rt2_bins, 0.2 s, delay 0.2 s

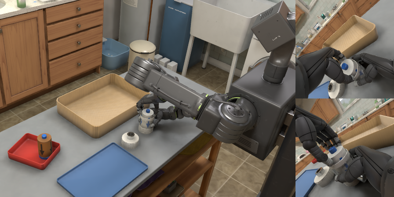R 503 25 846, 0 96 -28, 100 0 0, 57, tips 13 5 104, 18 74 106, 3 75 105, -10 76 102, -23 73 92. L 504 20 899, 1 0 -100, -99 -17 -1, 51, tips 13 -8 104, 18 -72 105, 3 -72 105, -11 -65 102, -23 -67 92. Base. Camera -212 1010 1800, 49 -67 -56, -76 -64 11

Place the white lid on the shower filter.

0 128 128 128 128 128 128 122 128 128 128 128 128 128 128 128 128 128 128 128 128 128 128 125 150 136 127 135 145 0 128 133 127 128 124 127 128 124 128 128 120 127 128 122 125 128 128 128
